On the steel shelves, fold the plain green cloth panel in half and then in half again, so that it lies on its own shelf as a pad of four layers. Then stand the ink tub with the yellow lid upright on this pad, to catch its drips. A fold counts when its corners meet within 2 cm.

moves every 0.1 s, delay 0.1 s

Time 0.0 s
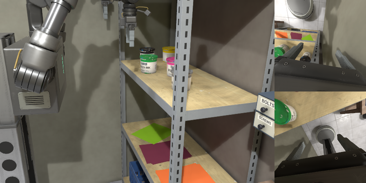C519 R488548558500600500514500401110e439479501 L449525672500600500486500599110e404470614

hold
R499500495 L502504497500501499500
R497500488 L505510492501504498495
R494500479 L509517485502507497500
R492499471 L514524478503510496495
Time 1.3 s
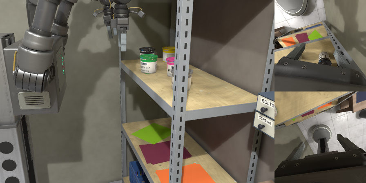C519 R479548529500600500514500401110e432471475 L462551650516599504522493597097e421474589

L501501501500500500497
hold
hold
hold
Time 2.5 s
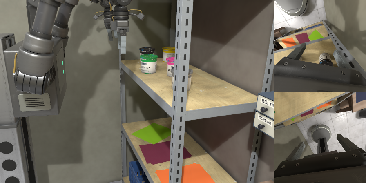C519 R479550529500600500514500401110e433473473 L463554650516599504523493597094e422476588

R499518500e499518500 L500518500e499518500
R500521500e500520500 L500521500e500520500
R500524500e502522499 L500524500e502522500
R500526500e503522499 L500526500e503523500
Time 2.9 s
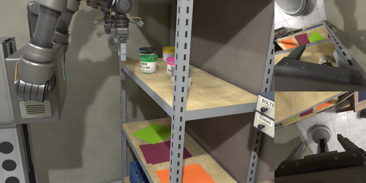C519 R479559529500600500514500401110e433480473 L463563650516599503523493597094e422484588

R500525500e502522499 L500525499e502523500
R500522500e501521500 L500522500e501522500
R500521499e500521500 L499520500e500521500
R500521499e500521500 L499520500e500521500
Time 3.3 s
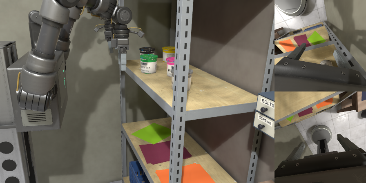C519 R479569529500600500514500401110e434490473 L463573650516599503523493597094e423493588

R500520500e500521500 L500521500e500521500
R500521500e500521500 L501521500e500521500
R500520500e499521500 L500520500e499521500
R500521500e500521500 L500521500e499521500
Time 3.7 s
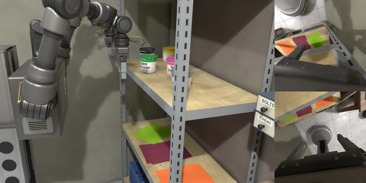C519 R479578529500600500514500401110e434499473 L463582650516599503523493597094e423502588

R500520500e500521500 L500520500e500521500
R500522500e500521500 L500521499e501521500
R500521500e500521500 L500521500e500521500
R499521500e499521500 L500521500e499521500
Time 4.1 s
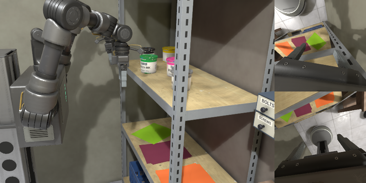C519 R479587529500600500514500401110e434508473 L463591650516599503523493597094e423511588

R500519500e499521500 L500520500e499521500
R500521500e500521500 L499521500e500521500
R500522500e501521500 L499521500e501521500
R500521500e500521500 L500521500e500521500
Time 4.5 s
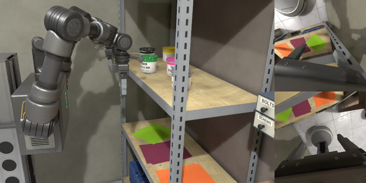C519 R479596529500600500514500401110e433517473 L463600650516599503523493597094e423520588

R500520500e499521500 L500520500e499521500
R500522500e500522500 L500522500e500522500
R500521500e500522500 L500521500e500522500
R500521500e500522500 L500521500e500522500
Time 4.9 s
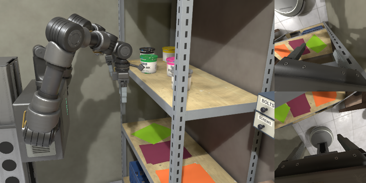C519 R479605529500600500514500401110e433526473 L463609650516599503523493597094e423529588

R500521500e500521499 L500521500e500521500
R499521500e500521500 L500521499e500521500
R500521500e500521500 L500521499e500521500
R500520500e499521500 L500520500e499521500
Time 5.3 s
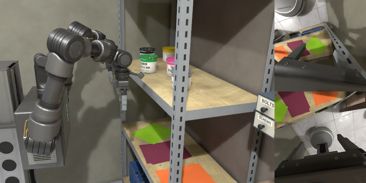C519 R479614529500600500514500401110e434535473 L463618650516599503523493597094e423538588

R500521499e499522500 L500521500e500521500
R500521500e500521500 L500521500e500521500
R500521500e500521500 L500521500e500521500
R500521500e501521500 L500522500e501521500
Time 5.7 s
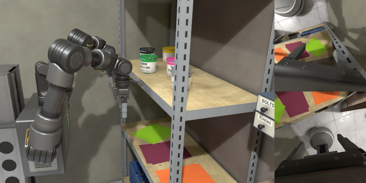C519 R479623529500600500514500401110e433544473 L463627650516599503523493597094e423547588

R500521500e500521500 L500521500e500521500
R500521500e500521500 L500520500e500521500
R500520500e499521500 L500520500e499521500
R500520500e500521500 L499521500e500521500
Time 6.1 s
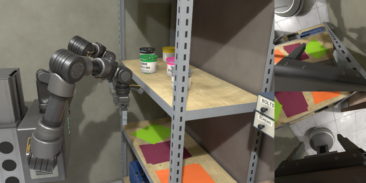C519 R479632529500600500514500401110e433553473 L463636650516599503523493597094e423556588

R500521500e500521500 L499521500e500521500
R500522500e500521500 L500521500e500521500
R500521499e499521500 L500520500e500521500
R500518500e498520500 L500518500e498520500
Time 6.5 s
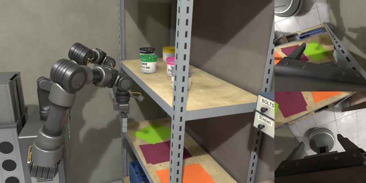C519 R479641529500600500514500401110e433562473 L463645650516599503523493597094e423565588

R499514500e497520500 L500515500e496519501
R499511500e498516500 L500511500e497515501
R500508500e499510500 L500508500e499510500
R500505500 L500505500e501505500
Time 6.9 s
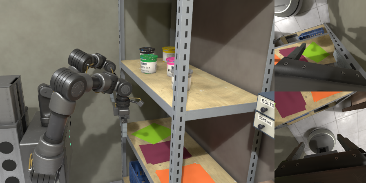C519 R479647529500600500514500401110e432570473 L463651650516599503522493597094e422573588

hold
hold
hold
R500504500 L500504500
R500511500e501509499 L500510500e501509500
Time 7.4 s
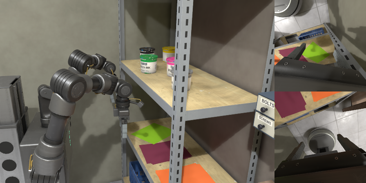C519 R479648529500600500514500401110e432571473 L463652650516599503523493597094e422574588

R500519500e501518500 L500518500e500518500
R500525500e501523500 L500525499e501523500
R500525500e502522499 L500526500e502522500
R500523499e501522499 L500523500e501522500
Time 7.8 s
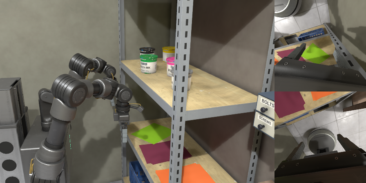C519 R479655529500600500514500401110e433577473 L463659650516599503523493597094e422580588

R500521500e500522500 L500521500e500522500
R500521500e500522500 L500521500e500522500
R500521500e500521500 L500521500e500521500
R500521500e499521500 L500520500e499521500
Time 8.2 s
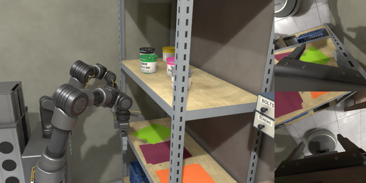C519 R479664529500600500514500401110e433586473 L463668650516599503523493597094e423590588

R500515500e497520501 L500515500e496519500
Re497512501 Le497512500
hold
hold
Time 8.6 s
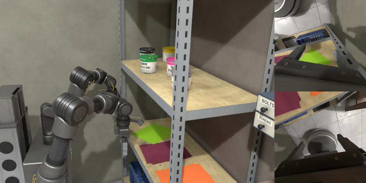C519 R479671529500600500514500401110e432594473 L463675650516599503522493597094e422597588

hold
hold
L506506494499503500500
L514512488498506500500
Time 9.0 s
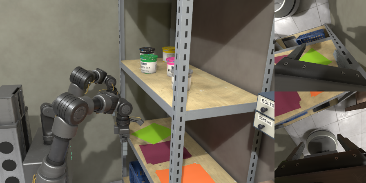C519 R479670529500600500514500401110e432594473 L463674650516599503523493597094e422597588

L526519484497510501500
L535523483496512501500
L542525484496513501500
L545524487497512500500
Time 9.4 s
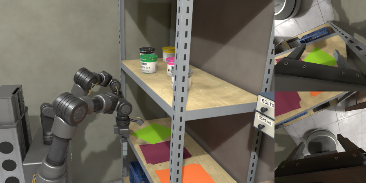C519 R479670529500600500514500401110e432594473 L473681644515599497535497594094e428600590

L546522490498512499500
L546520493498511499500
L546518496498510499500
L545517498499510499500
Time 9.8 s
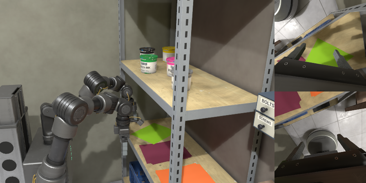C519 R479670529500600500514500401110e432594473 L492691639514599491551501586094e440607597

L544516500499510498500
L544515501500509498500e526526522
L543514502500508498500e525528523
L540513502500507498500
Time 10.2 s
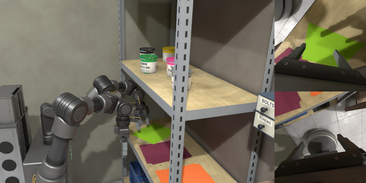C519 R479670529500600500514500401110e432594473 L510698638513598488563501578094e451616606

L534510503500506498500
R500500500 L526507503500505499500
L515504502500503499500
hold
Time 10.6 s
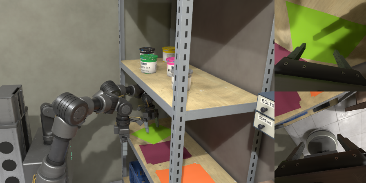C519 R479671529500600500514500401110e432594473 L525702639513598487570500572094e458627616

hold
hold
hold
L501502501
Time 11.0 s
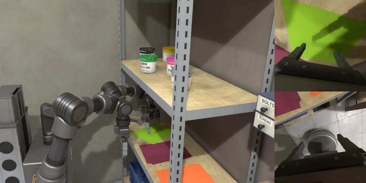C519 R479671529500600500514500401110e433594473 L526703639514598487570500571094e459627617

L502504501
L502506501
L502505501
L502505501500501500500
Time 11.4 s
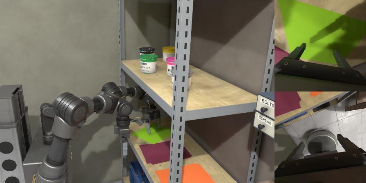C519 R479671529500600500514500401110e433594473 L527704639514598486570500571094e459628617

L503505501
L503505501
L501505501
L500506500
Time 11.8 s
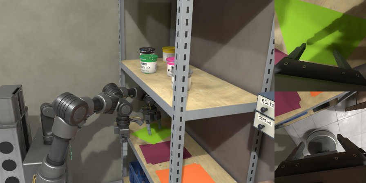C519 R479671529500600500514500401110e433594473 L528706639514598486571500570094e460630618

L500506500
L500506500
L500505500
L500500500
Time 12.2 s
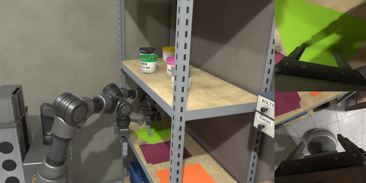C519 R479670529500600500514500401110e433594473 L528708639514598486571500571094e461631618

hold
hold
hold
hold
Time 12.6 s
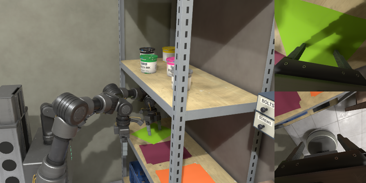C519 R479671529500600500514500401110e433594473 L528708640514598486571500571094e461631618

hold
L500501500
L500503500500500500490
L500503500500500500490
L500503500500500500490
hold
L500503500500500500490
L500503500500500500490
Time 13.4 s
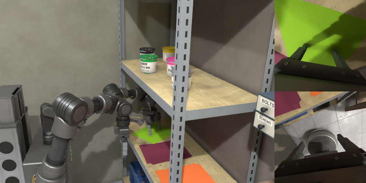C519 R479671529500600500514500401110e433594473 L528708639514598486571500571077e461631618

L501503500500500500490
L501503500500500500490
L500503501500500500490
L500503501500500500490
